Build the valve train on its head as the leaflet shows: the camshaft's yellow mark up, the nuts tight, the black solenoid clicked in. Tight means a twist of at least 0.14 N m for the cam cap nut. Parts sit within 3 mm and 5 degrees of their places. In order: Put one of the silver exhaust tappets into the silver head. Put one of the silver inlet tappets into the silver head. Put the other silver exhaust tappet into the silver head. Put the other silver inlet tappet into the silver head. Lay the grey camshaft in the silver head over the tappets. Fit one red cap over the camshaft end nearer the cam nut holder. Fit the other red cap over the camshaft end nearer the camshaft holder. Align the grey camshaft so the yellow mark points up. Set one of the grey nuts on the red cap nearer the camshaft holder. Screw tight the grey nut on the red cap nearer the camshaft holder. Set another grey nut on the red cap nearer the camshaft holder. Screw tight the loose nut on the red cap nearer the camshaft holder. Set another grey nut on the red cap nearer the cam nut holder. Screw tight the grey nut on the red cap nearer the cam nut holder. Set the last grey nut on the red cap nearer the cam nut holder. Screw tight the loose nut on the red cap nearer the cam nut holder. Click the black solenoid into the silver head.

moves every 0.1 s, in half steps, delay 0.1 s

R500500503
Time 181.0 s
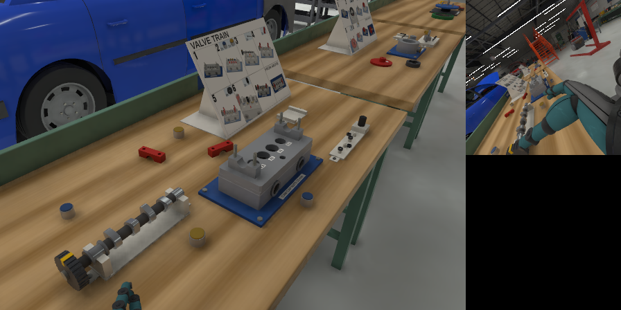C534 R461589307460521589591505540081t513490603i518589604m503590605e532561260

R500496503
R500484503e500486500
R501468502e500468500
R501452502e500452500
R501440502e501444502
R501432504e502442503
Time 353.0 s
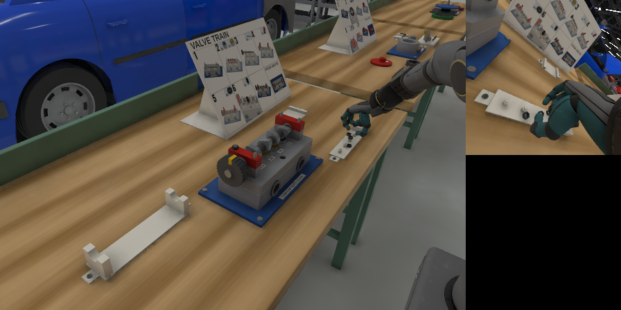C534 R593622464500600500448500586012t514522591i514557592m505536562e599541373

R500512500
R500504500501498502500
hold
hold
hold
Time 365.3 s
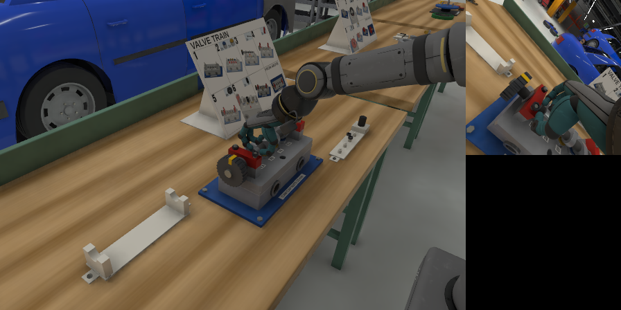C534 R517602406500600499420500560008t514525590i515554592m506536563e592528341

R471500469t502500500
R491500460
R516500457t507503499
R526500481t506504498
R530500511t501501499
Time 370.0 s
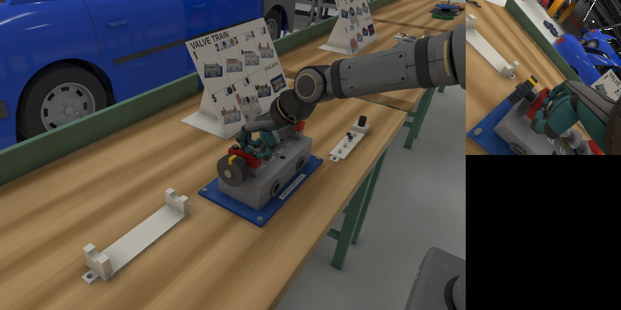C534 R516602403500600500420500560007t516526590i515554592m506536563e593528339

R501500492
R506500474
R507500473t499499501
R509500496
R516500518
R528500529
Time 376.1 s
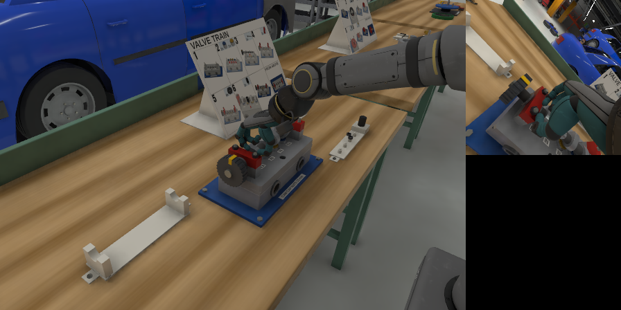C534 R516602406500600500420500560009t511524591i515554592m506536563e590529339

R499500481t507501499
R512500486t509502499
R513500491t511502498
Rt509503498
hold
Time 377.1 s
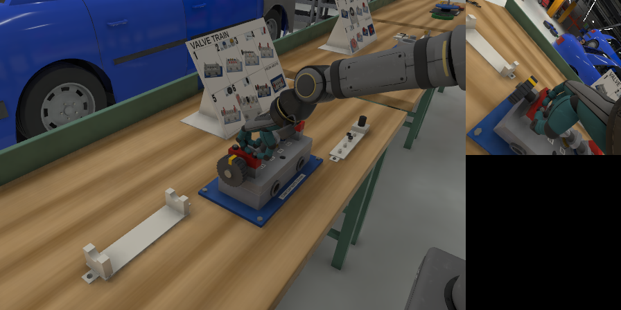C534 R516602403500600500420500560008t516525591i515554592m506536563e592528338

R500500503500496500500
R500500503500492500500
R500500503500482500500
R500498503500474500500
R498500501500466500500
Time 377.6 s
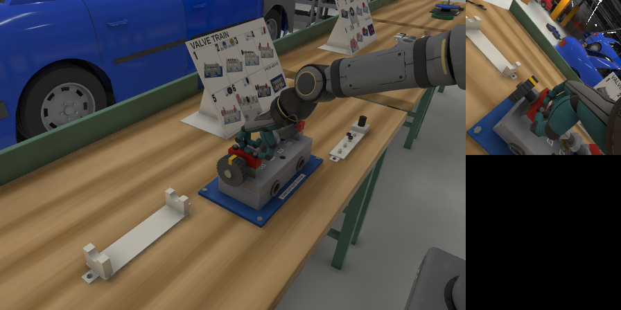C534 R516602403500600500417500555010t515523591i515555592m506536563e592528339

R498500501500460500500
R498500501500458500500
R498498501500456500500
R500498503498458501500
R500500503498462501500
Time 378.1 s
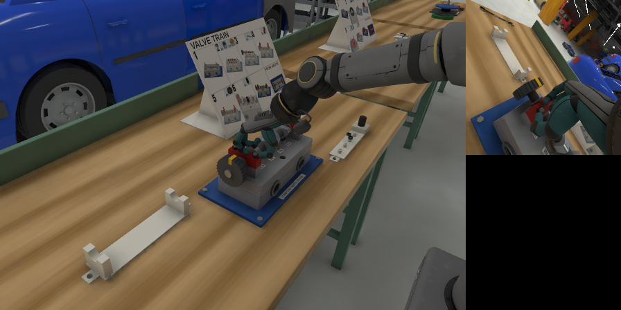C534 R516602403501600500405500530010t515523591i515555592m506536563e592529343

R500500503498472501500
R500500500501480502500e489504505
R500500500500488500500
hold
R501500502500498500500
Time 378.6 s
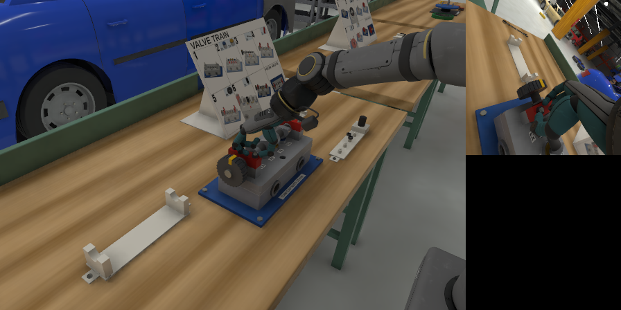C534 R516602403500600500401500513010t515523591i515555592m506536563e590530345

hold
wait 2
R500498500t500505500i501495500
hold
Ri501495500
Rt500498500i500495500
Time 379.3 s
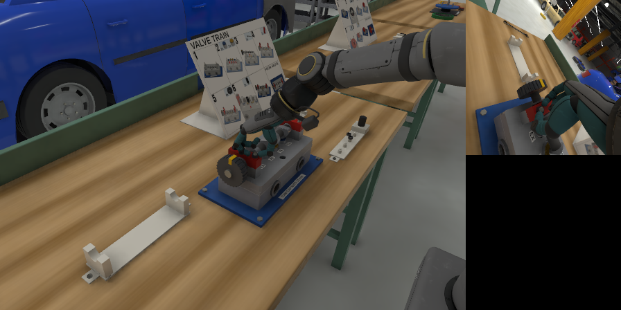C534 R516602403500600500401500513006t515526591i515552592m506536563e589530345

Ri500495500
Ri500499500
R500500500t500506497i501495496m500500499
Rt501513494i502490492m500500497
Rt502517492i503486490
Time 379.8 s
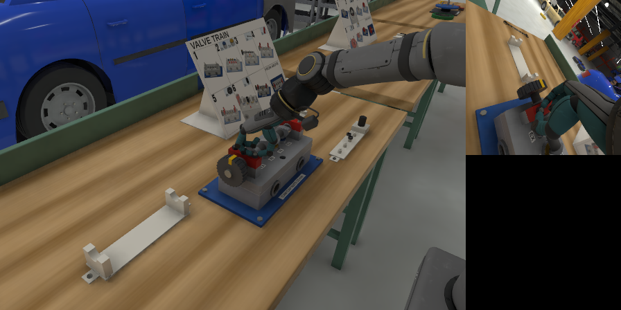C534 R516602403500600500401500513003t515526590i515548591m506536562e589530345

Rt502515492m500500497
Rt502516491i503484490m500500497
hold
Rm500500497
hold
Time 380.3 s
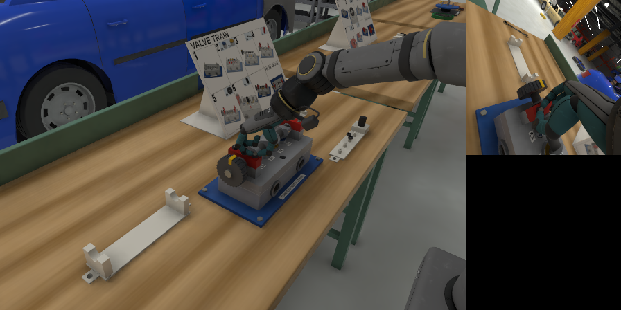C534 R516602403500600500401500513003t515527591i516548592m506536557e589530345

hold
Rm500500498
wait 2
R500502500500514500500m500501498
R500502500500528500500
R500500500500538500500
R503500500500542500500
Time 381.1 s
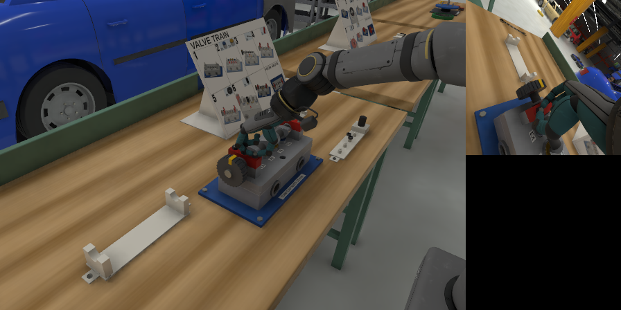C534 R516602403500600500402500519003t514526590i516548592m506537553e590529344

R503500500500544500500
R502502499500546500500
R502502499500546500500
R502502499500544500500
R502502499500544500500
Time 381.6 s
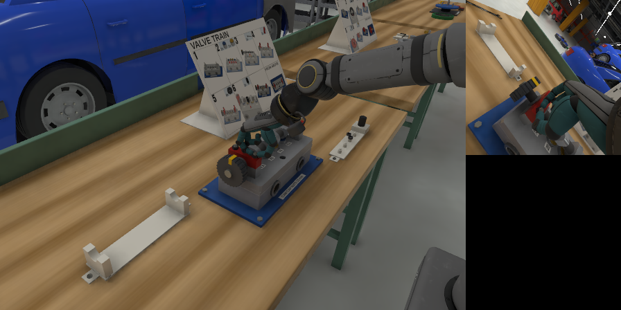C534 R516602403500600500412500548003t514527590i516548592m506537553e592528340

R502502499500544500500
R502502499500544500500
R502502499500542500500
R502500499500532500500
hold
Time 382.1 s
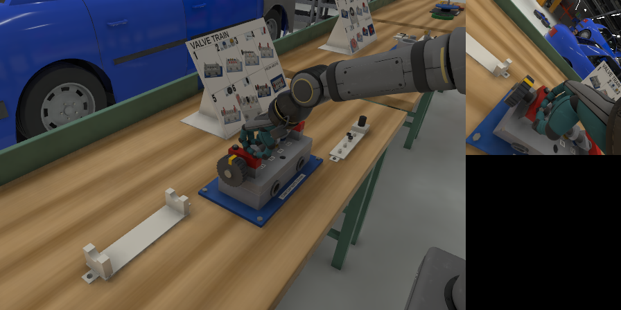C534 R517602403500600500430500572003t514527590i516548592m506537553e590528335

hold
hold
hold
hold
R500500497500516500500
R500500497500532500500
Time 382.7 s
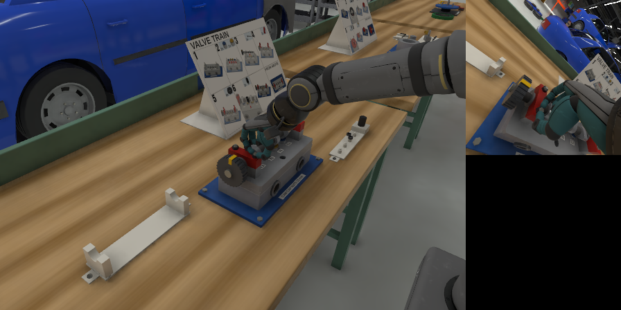C534 R517602403500600500436500577003t514527590i516548592m506537553e589528333

R500500497500544500500
R500500497500550500500
R500500497500552500500
R500500497502552499500
R500500497502552499500e450536457
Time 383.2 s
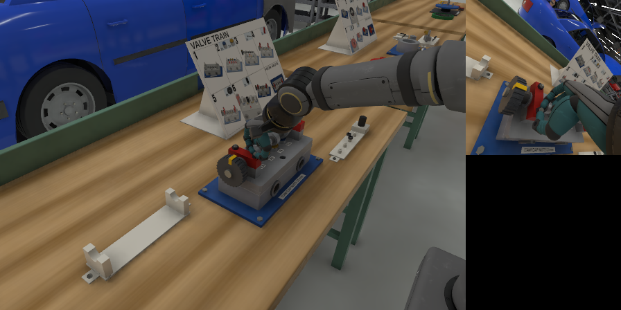C534 R517602403500600499460500592003t514527590i516548592m506537553e583531327

R500500497500552500500
R500502497500552500500
R502502496500552500500
R502502496500552500500t505516491
R502502496500552500500
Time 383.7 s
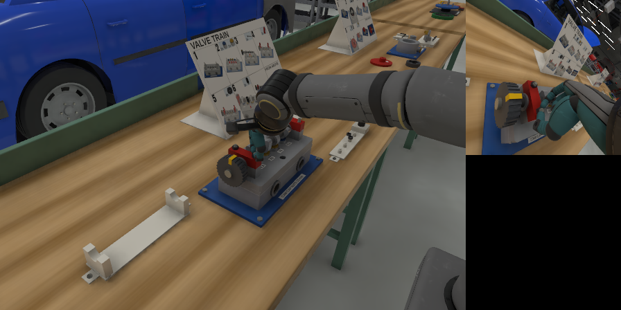C534 R517601403500600500495500600003t513527590i516548592m506537553e574538321

R502502496500552500500
R502502496500550500500
R500502497500536500500
hold
hold
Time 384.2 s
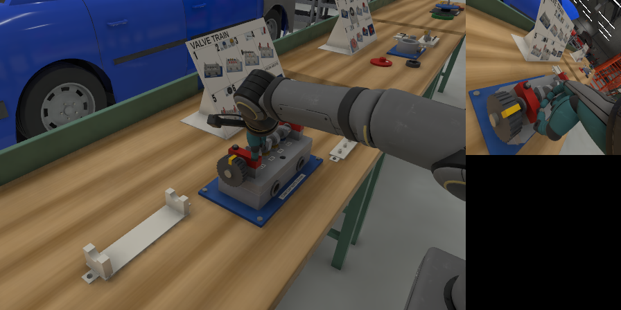C534 R517601403500600500528500596003t512527590i516548592m506537553e566545320

R502502496
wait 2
R500498500500500500500
hold
Rt508516491i503484489
hold
R501500502500500500500
hold
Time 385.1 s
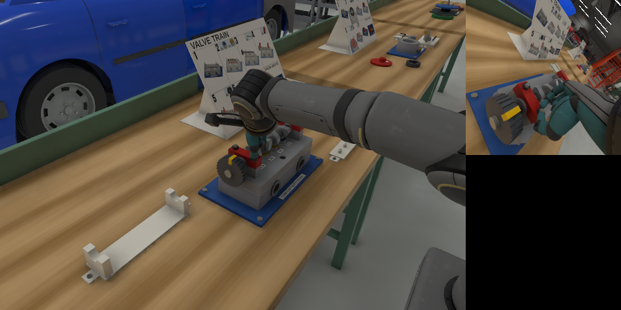C534 R517601403500600500530500595003t512527590i515548593m506537553e565546320

hold
hold
R501500502500500500500
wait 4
Rt505510495i502490494
Rt500501500i500499500
Rt500499500i500501500
Rt499498500i499502500
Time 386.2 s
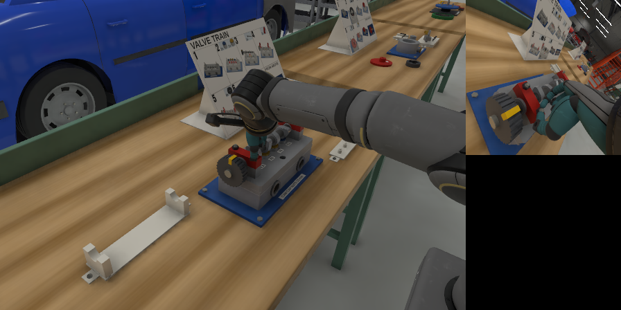C534 R517601403500600500529500596004t513527591i516548593m506537553e566546320

Rt500497500i499503500
Rt500496500i499503500
Rt500494500i499508499m500499503
Rt501498500i499506499m500500505
Rt502499500m500500506
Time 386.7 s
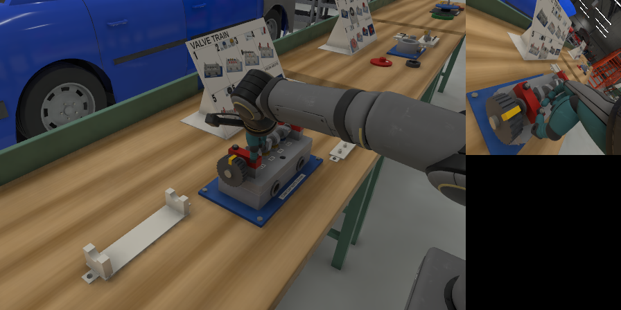C534 R517601403500600500530500596012t512521590i515554592m506537554e565546320

Rt502501500m500500505
R500496500m500500505
R502488499500504500500
R510474503500502500500
R523460515500498500500
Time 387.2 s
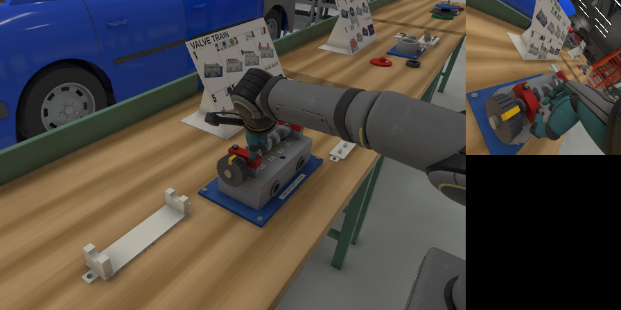C534 R517600402500600500531500595012t514522590i514557592m506537562e566546320

R543452536499492498500
R565456557499488498500
R585464574500484500500
R598476585500478500500
R600486588500474500500
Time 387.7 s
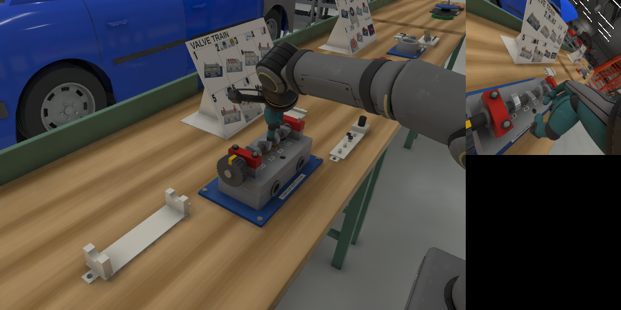C534 R528592412500600500524500597012t514522590i514557592m506537562e571540323

R593494581500476500500
R579498569500478500500
R563498553500484500500
R555500549500486500500
R560502553500486500500
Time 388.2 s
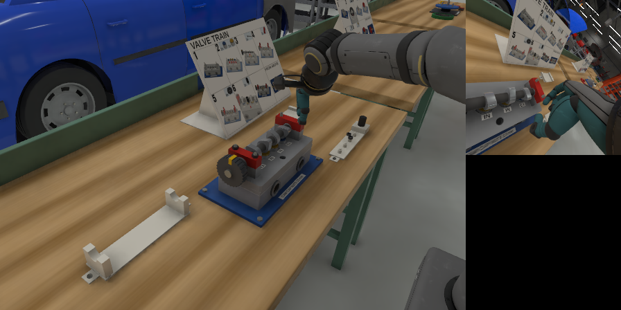C534 R544591426500600499509501600012t514522590i514557592m506537562e581532331

R571506565500482500500
R587512578501480502500
R599520587501476502500
R605528592503474500500
R605536592502474499500
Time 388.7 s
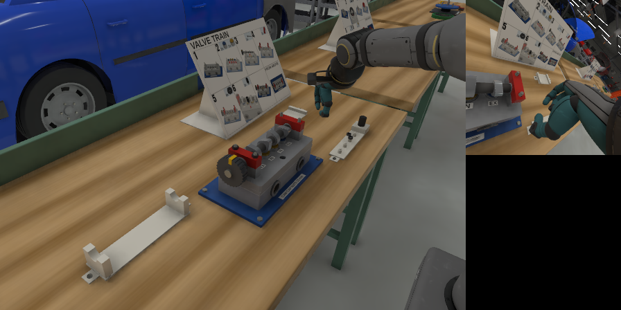C534 R560594440500600499495501600012t514522590i514557592m506537562e587530340

R605546592502474499500
R603554589500474500500
R602562587501474502500
R598568585501474502500
R595570582501474502500
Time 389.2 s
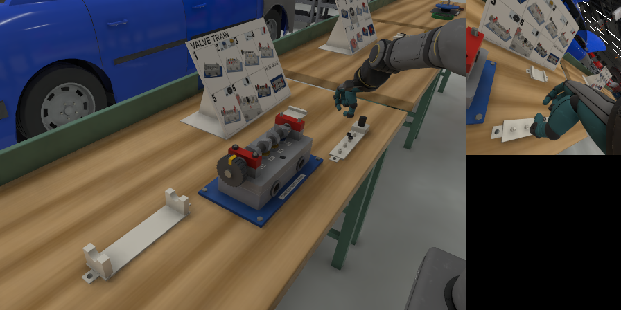C534 R581604459501600499476501597012t514522590i514557592m506537562e593533358

R584572573501474502500
R565574557501478502500
R542568539501482502500
R522556521501488502500e514530537
R509538509e505518521
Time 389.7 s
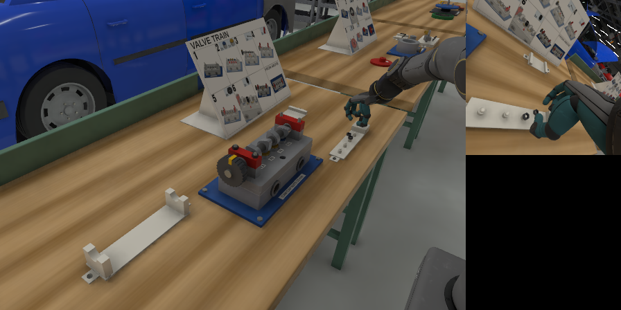C534 R595618471500600500462500592012t514522590i514557592m506537562e601542375

hold
hold
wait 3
R498500501
hold
R497508500
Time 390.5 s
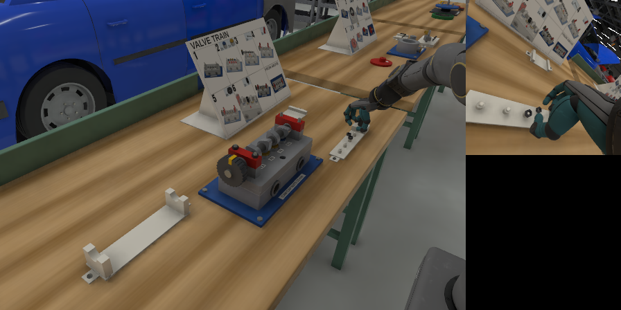C534 R596622472500600500460500592012t514522590i514557592m506537562e602544377

R499516498
R496530498
R495542496
R493544497
R496536498
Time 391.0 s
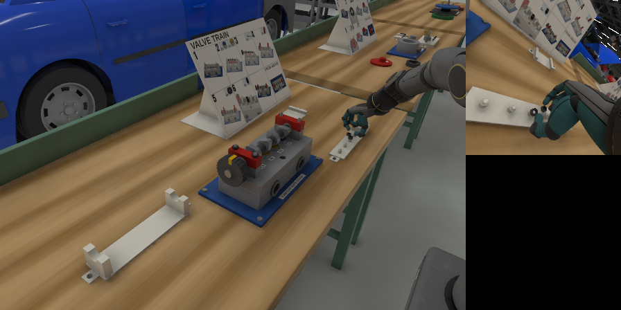C534 R595627472500600500460500592012t514522590i514557592m506537562e602545378

R497522500
hold
R499504498
hold
hold
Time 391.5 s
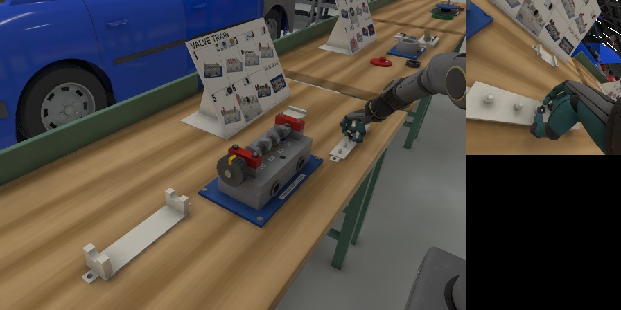C534 R595631471500600500460500592012t514522590i514557592m506537562e603547380

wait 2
Rt500502500i500498500
Rt501505500i501495500
hold
Rt500503500i501495500
Rt500502500i501495500
Ri500495500
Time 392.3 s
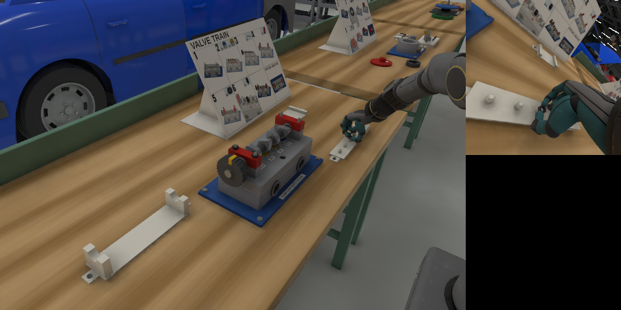C534 R595631471500600500460500592005t515526590i515551592m506537562e603547380

Rt500499500i500499500
Rt500500499i500498498
Rt500503498i501496497m500500497
hold
Rt501506498i501495498
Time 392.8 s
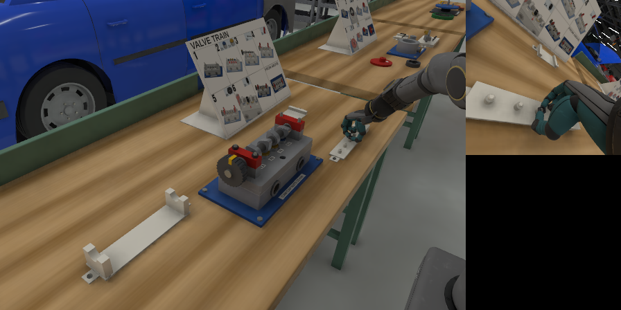C534 R595631471500600500460500592004t515526590i516549591m506537561e603547380

R498492501m500500497
R498482501
R494468499500498500500m500500497
R488460497i501495498m500500497
R474458491499494498500
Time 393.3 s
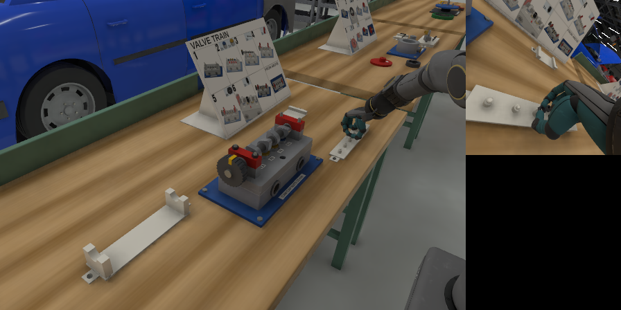C534 R594628471500600500459500591003t515527590i516549591m506537556e602546379

R458460486499490498500
R438458478499484498500m500500498
R420452474500480500500
R402444467500476500500
R390438463500474500500
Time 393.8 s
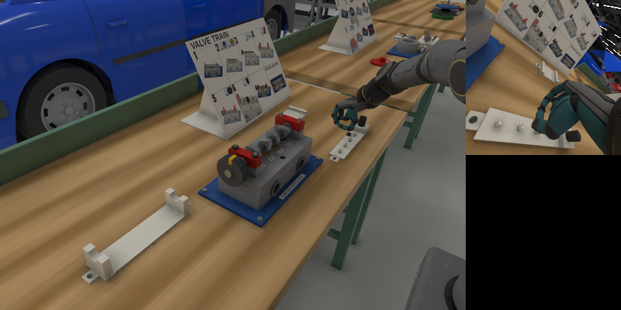C534 R583619467500600500451500587003t515527590i516548592m506537553e599542375

R385436459500474500500
R383436461500474500500
R383434461500472500500
R383434461500472500500
R386436461500474500500
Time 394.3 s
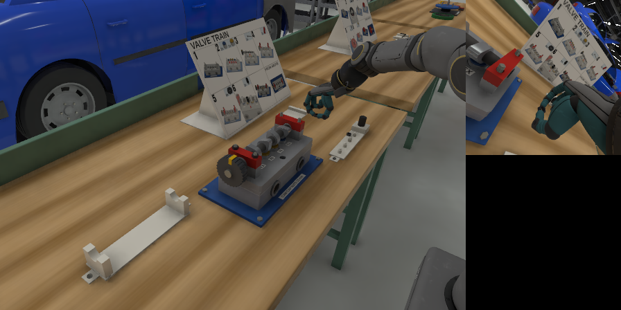C534 R560606459501600500436500577003t515527590i516548592m506537553e594538368

R393440464500476500500
R409450469500476500500
R428462475500478500500
R446482482500482500500
R458502486500486500500
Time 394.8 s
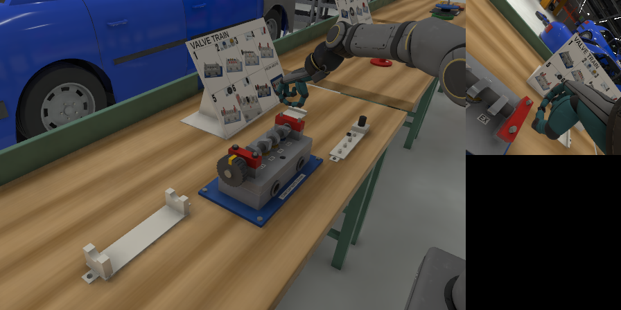C534 R541595453501600501424500565003t515527590i516548592m506537553e590538365

R471516491500490500500
R485522496500492500500
R494518499
hold
hold
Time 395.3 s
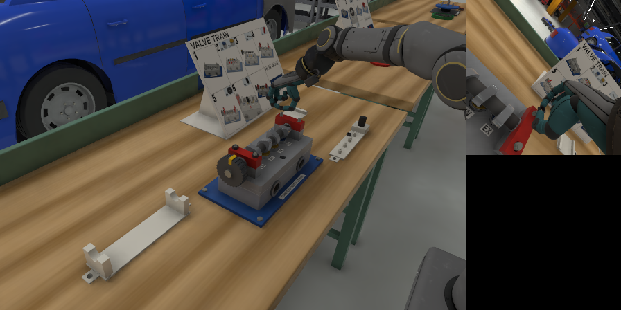C534 R536598451501600501420501560003t515527590i516548592m506537553e588540366

hold
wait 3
R502502499502500503500
R504506499503500505500
R504508499505500507500
R504508499506500508500
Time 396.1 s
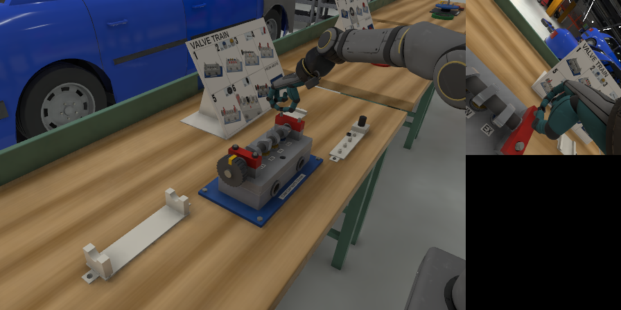C534 R536599451500600502420499560003t515527590i516548592m506537553e589539366

R502508503
R501508504
R501508504
R500508503
R500508500
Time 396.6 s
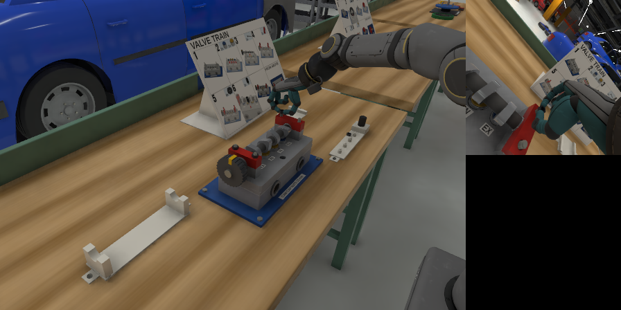C534 R537600452496600504420495559003t515527590i516548592m506537553e590539366

R500510500
hold
hold
hold
Rt500503499i500496498
Rt500501500i500499500
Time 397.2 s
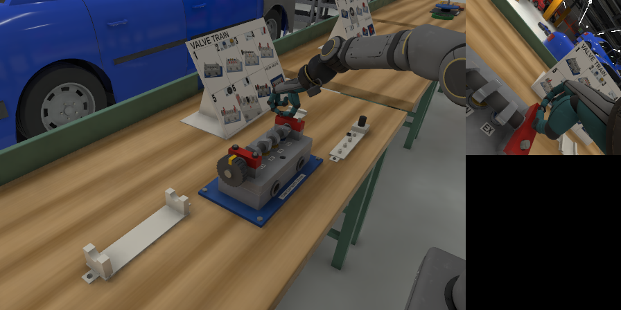C534 R537602451496600504420494560003t515527590i516548591m506537553e590539366

Rt500499500i500501500
Rt500499500
Rt500498500i500502500
Rt500497500i500502500
Rt500497500i500503500
Rt500499500i500504500m500500501
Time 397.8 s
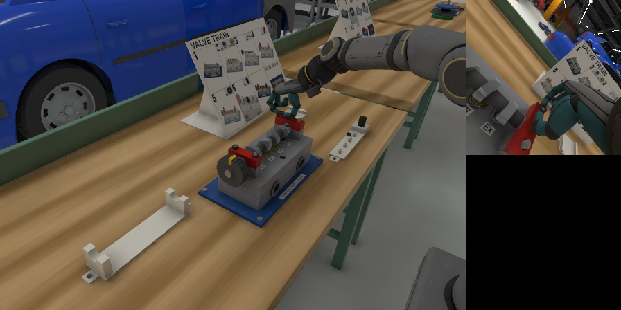C534 R537602452496600504420495560007t515524590i516551592m506537553e590539366

Rt500501500i499503500m500499505
Rm500499506
Rt500501501m500499506
Rm499500505
hold
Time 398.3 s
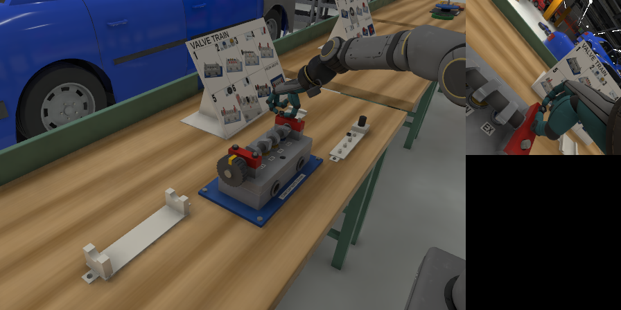C534 R537602452496600504420495559008t515524590i515554592m506536560e590539366

R500498500499500498500
R500498500496500498500
R500498500494500495500
R500498497493500493500
R501498484494500495500
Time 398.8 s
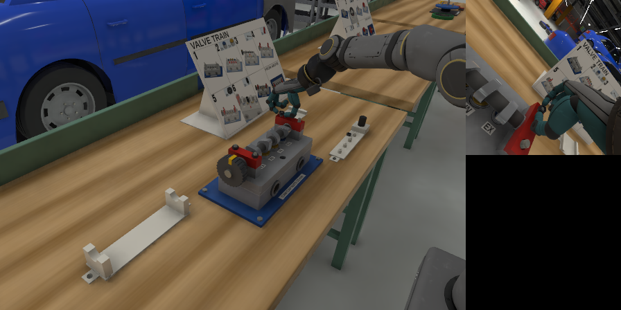C534 R537602451498600502420497560008t515524591i515554592m505536562e590539366

R503498473
R508498484
R511498505
R520500520
R523500528
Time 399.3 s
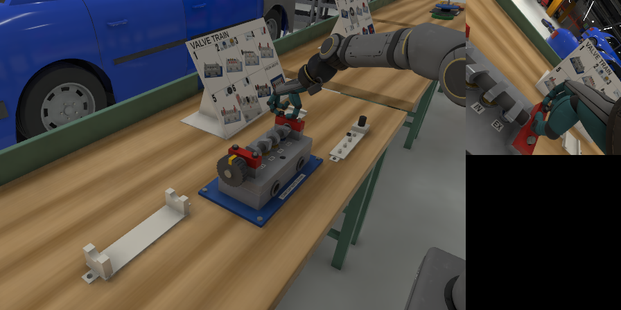C534 R538601449500600500420500559009t515524591i515556592m505536562e590538365

R509500533
R485500530i500496499
R470500514
R473500493i500499500
R476498480
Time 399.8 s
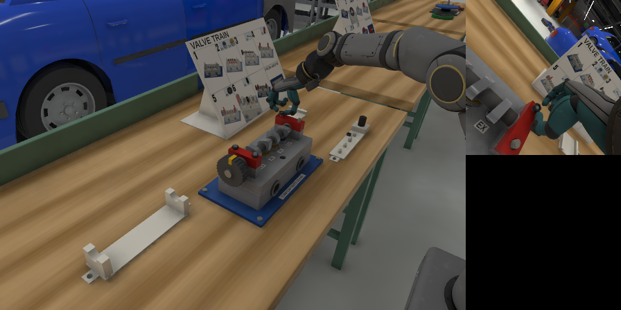C534 R537602454500600500420500560009t515524591i515554592m505536562e588542369

R476498473
R494500465t501503499e499480471
R515500462t502504498
R527502483
R527500510t500500499
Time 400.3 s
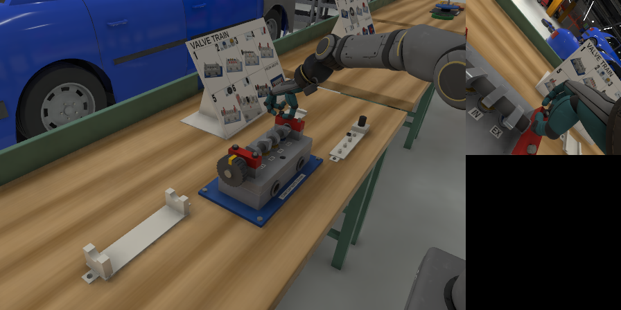C534 R536602448500600500420500560007t515525590i515554592m505536562e588539365

R527500527t500499500
R529500531
R510500537i500499499
R481500538i500497498
R466500517
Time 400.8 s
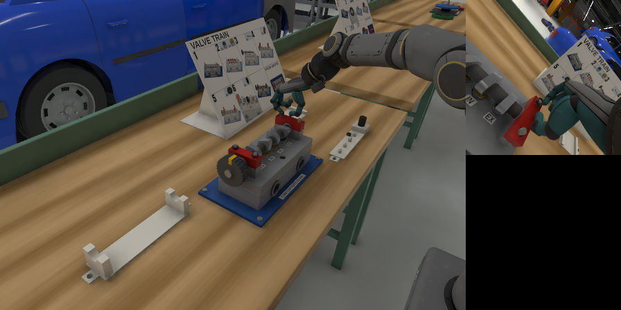C534 R540602453500600500420500560009t515524590i515555592m505536562e589540367

R470502492i500499500
R473500475
R471500469
R490500463t503502500
R515500460
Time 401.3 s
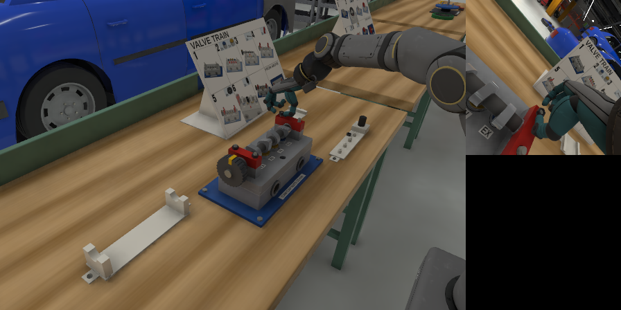C534 R535602451500600500420500560011t512522592i515554592m505536562e587542368

R529500482t503504498
R530498508t500501499
R527500525
R529502531
R510500537
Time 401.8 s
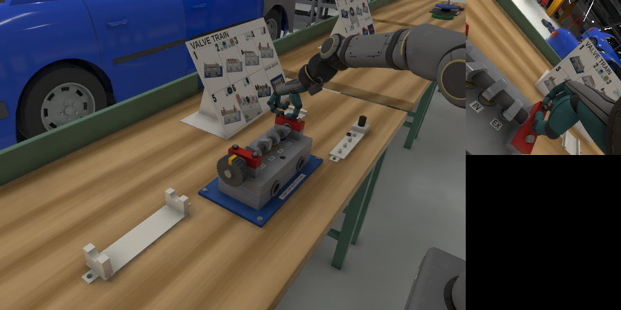C534 R538602450500600500420500559009t515525590i515557592m505536562e589539365

R482500540
R466500517
R469502490
R473500475
R471498469
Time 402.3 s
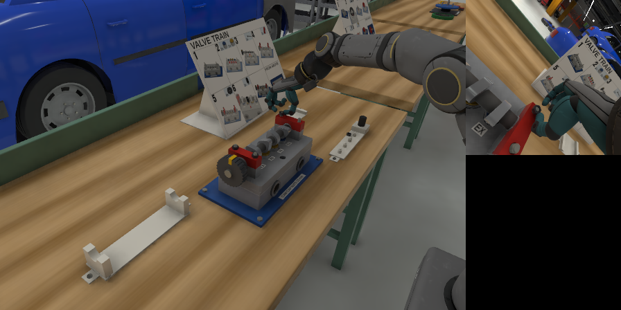C534 R536602454500600500420500560009t512524590i515554592m505536562e587543369

R489500461t503501500
R514500458t505502499
R528500480t504503499
R529500509t501501500
R529500526t499500500
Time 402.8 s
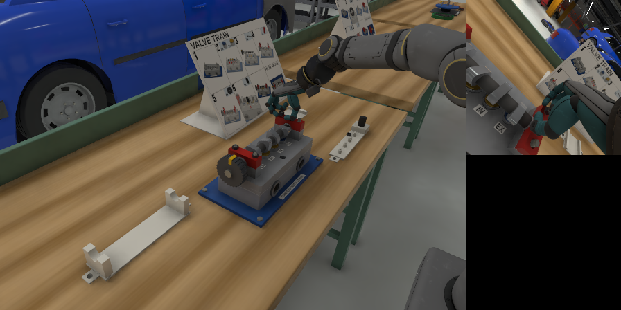C534 R537602448500600500420500560008t516525591i515554592m505536562e589538364

R529500531
R510500537
R482500540
R467500519
R471500491
